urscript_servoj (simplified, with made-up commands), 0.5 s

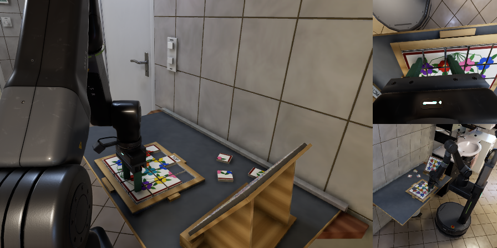R joints -59 47 109 0 24 58, 316 295 42, 0 0 -100, -1 100 0, 66. Torso joints 466. Base. Camera 74 -270 500, 57 72 -40, 79 -61 4
servoj([-1.0237, 0.8253, 1.8955, -0.0042, 0.4217, 1.0164])
rq_move(103)
set_torso([0.466])
set_base([0.000, 0.000, 0.0000])

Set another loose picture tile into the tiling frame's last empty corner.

servoj([-0.9673, 0.7614, 1.8517, -0.0044, 0.5296, 0.9291])
